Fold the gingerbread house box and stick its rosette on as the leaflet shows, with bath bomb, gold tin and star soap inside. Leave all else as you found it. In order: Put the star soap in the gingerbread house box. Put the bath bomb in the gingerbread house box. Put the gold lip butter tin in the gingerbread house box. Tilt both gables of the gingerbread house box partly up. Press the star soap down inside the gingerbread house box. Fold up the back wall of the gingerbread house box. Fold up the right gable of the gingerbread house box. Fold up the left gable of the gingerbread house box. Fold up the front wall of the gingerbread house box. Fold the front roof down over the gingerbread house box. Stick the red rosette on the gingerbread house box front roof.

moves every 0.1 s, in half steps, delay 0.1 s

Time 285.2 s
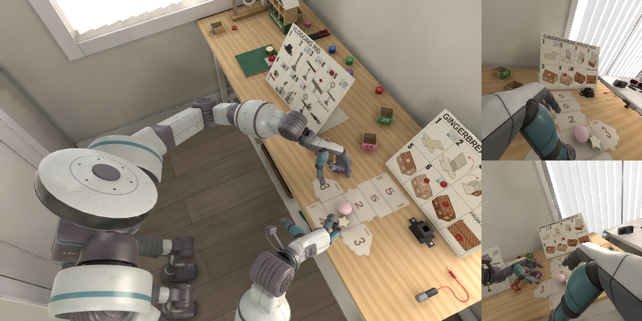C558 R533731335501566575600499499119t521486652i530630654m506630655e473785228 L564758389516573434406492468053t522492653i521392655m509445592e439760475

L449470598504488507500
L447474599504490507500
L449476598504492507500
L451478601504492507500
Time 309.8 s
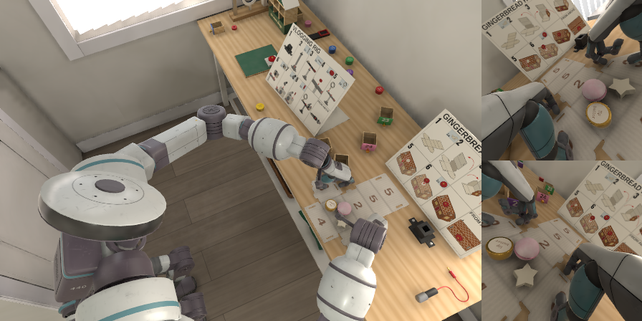C558 R588787339491599493578511561026t524526633i525591635m508554593e518766234 L566786391489599499401489490027t524474633i525408636m509446593e451749450

R461506485e489502472 L461506485i500501501
R461506485 L460506486
R467506486498498501500 L462506486i500501500
R488502493 L488502496
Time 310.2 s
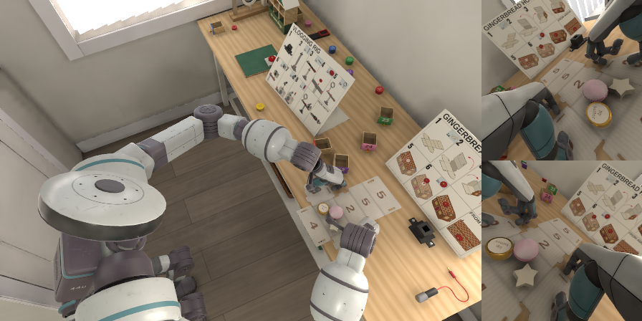C558 R580787336491599493578511561026t524526633i524591635m508554593e515766228 L558786387489599499401489490027t524474633i525409636m509446593e447750452

R513496501 L512494507
R521480499499500503500 L514478515
R513466491501498502500 L504466517500502500500i500500499
R503464486502488499500i500500499 L493464514499510498500
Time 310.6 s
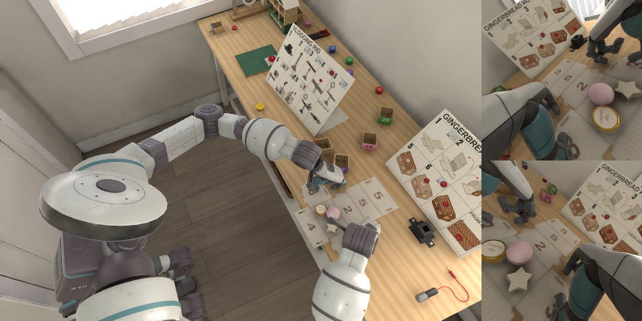C558 R582784336490599493577512562026t524526633i524591636m508554593e516766228 L559783389488599499401488490027t524474633i525409636m509446593e447749452

R499474484503478498500 L488474510498520497500
R496490483506470498500 L487490509497530495500e470492524
R496500486509466499500 L487500509496534493500e464496526
R495502484509464499500 L487502509495536492500e463500524
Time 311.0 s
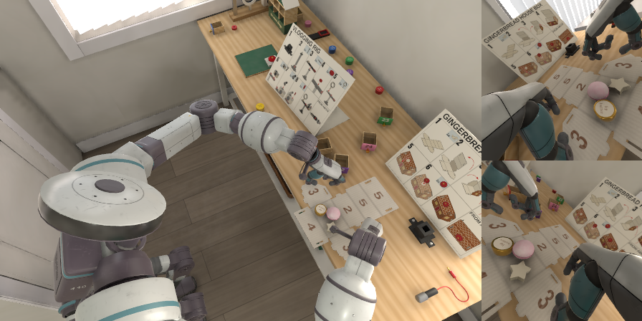C558 R582780332493600494566509575026t524526633i525591635m508554593e516763224 L556779391491600499401491507027t524474633i525409635m509446593e444747456

R495502484508464497500 L484502505495536492500e465502520
R493502486508464497500 L484502505495538492500
R495502484509464499500 L486502507496538493500
R494502483507462500500 L485504510496536493500
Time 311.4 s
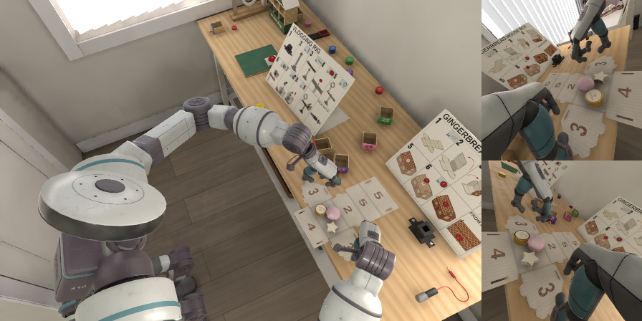C558 R580780329496600499544502590026t524526633i525591635m508554593e513763218 L553779392496600498406497534027t524474633i525409635m509446593e437747460

R495504484508462497500 L486502507496536493500
R495502484508464497500 L484502508495536492500
R495502484507464500500 L486502507495536492500
R495502484507462500500 L487504509496536493500
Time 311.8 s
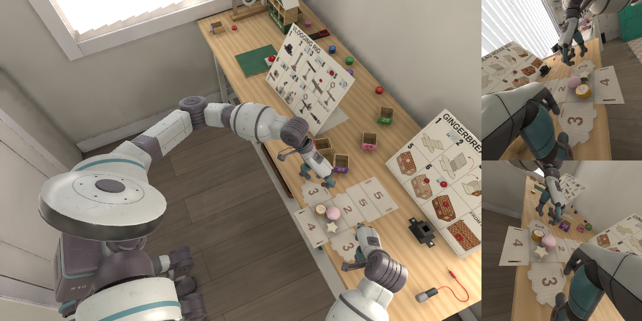C558 R579780326498600504518496598026t524526633i525591635m508554593e512763216 L550779394502600496418504557027t524474633i525409635m509446593e432748462

R495504484508462497500 L487504509497538495500
R495504484508464497500 L486502507496538493500
R495502484506466498500 L486502507496536493500
R497500488504470499500 L487502506497530495500e500500500
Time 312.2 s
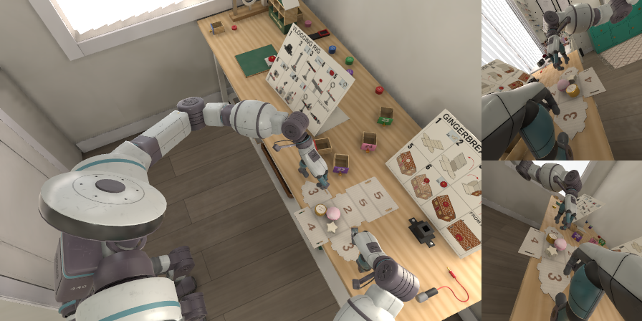C558 R578781323498600510491490599026t524526633i525591635m508554593e512764216 L548780395505600492437510577027t524474633i525409635m509446593e430749463

R497500492504476499500 L492502505498522497500
R499502496 L495500503497512499500
L498502501498504501500
hold
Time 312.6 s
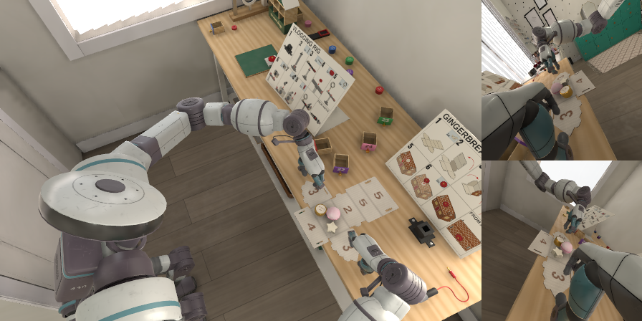C558 R578781322497599512477488597026t524526633i525591635m508554593e513764217 L546780396506599489449513585027t524474633i525409635m509446593e429750463

hold
R503516501500498500500 L498514497
R506528501500496500500 L497528495500498500500
R504530502 L499532496
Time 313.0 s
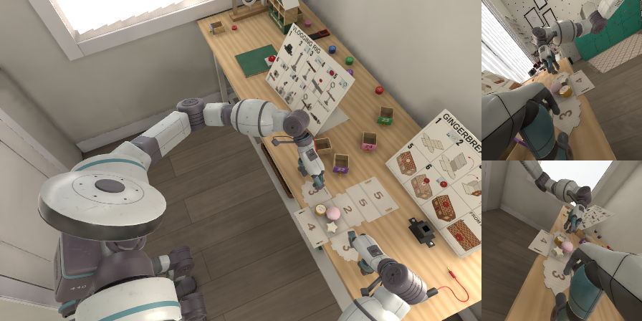C558 R578783322497599512476488596026t524526633i525591635m508554593e513764218 L546782395506599489449512585027t524474633i525409635m509446593e429750463

R504522502 L502522499
R500516500 L499516498
R500512500 L497512499
R500508500 L500508500
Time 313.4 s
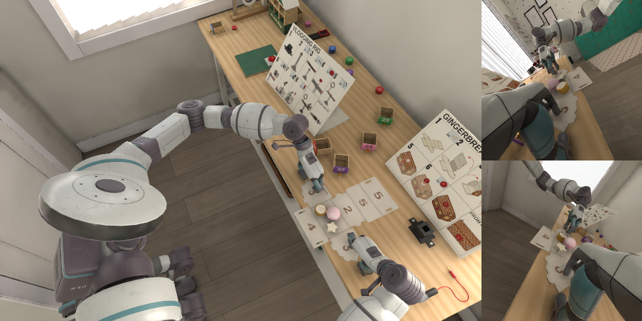C558 R579787322497599512475488596026t523526632i525591635m508554593e512766219 L546786395506599489448512585026t524474633i525409635m509446593e428753462

Rt501499501
hold
Rt502499502 Lt500501501
L501506497
R498504504t502498502 L501504494t500502501
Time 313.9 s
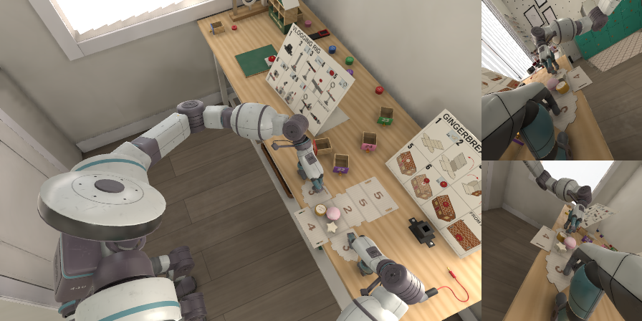C558 R579787322497599511475488596026t524526632i525591635m508554593e512766219 L546786395506599490448512585026t524474633i525409635m509446593e428753462

R497502509 L503502491
R495502510 L505502490t501501501
R495504510 L505502490
L505502492t501500501
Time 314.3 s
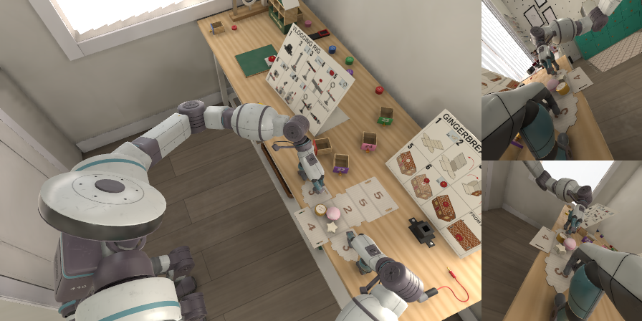C558 R578787323497599511475488596028t525525634i525591635m508554593e512766219 L546786394506599490448512585028t524475633i525409635m509446593e429753461

R499504506
R499502506 L501502494
R498498504t500501500 L501498494t500499500
R498492504 L501492494
